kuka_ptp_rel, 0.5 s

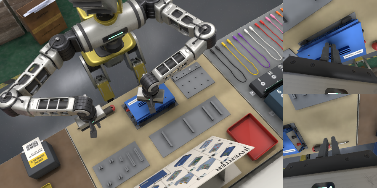R joints 91 64 -84 122 -86 96 -125, 368 -250 120, 0 0 -100, 5 -100 0, 11. L joints 98 18 -101 104 -84 80 -133, 379 12 72, -1 0 -100, -62 -79 1, 8. Torso joints 341. Base. Camera 835 -209 1155, -43 17 -89, 48 87 -7

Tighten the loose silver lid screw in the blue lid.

R: PTP_REL {A1 0.01, A2 0.06, A3 0.01, A4 0.07, A5 0.01, A6 -0.01, A7 0.01}
L: PTP_REL {A1 0.20, A2 0.26, A3 -0.14, A4 0.72, A5 -0.36, A6 -0.52, A7 6.42}
L: GRIP(22.8)
